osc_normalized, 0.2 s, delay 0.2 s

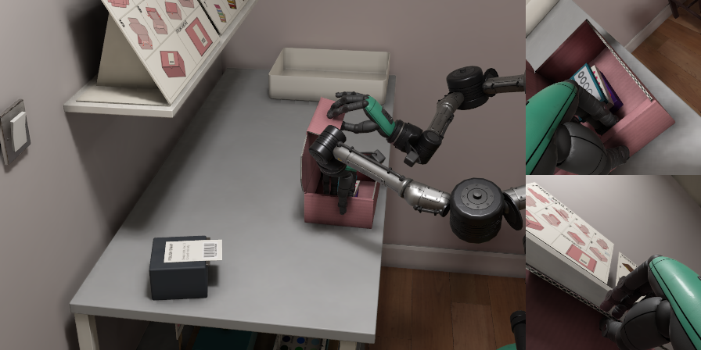R 639 -43 1015, 98 -2 -19, 19 -2 98, 5, tips 15 36 124, 22 56 126, 3 57 127, -13 54 122, -28 86 109. L 600 73 852, -1 0 -100, 16 99 0, 9, tips 15 -32 125, 21 -56 127, 4 -55 125, -14 -51 122, -28 -51 109. Base. Camera 498 1596 1706, 17 -88 -45, -98 -18 -2

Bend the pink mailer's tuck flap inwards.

[-0.015, 0.001, 0.024, 0.005, 0.043, 0.000, 0.28, 0.000, -0.075, 0.006, 0.001, 0.098, -0.005, 0.000, 0.102, -0.005, -0.003, 0.099, 0.002, -0.002, 0.041, -0.013, 0.000, -0.001, 0.012, 0.000, 0.000, 0.000, 0.30, -0.001, 0.056, 0.000, 0.003, -0.075, -0.003, 0.000, -0.064, 0.000, 0.001, -0.117, 0.004, 0.003, -0.098, 0.000, 0.000, 0.000, 0.000]
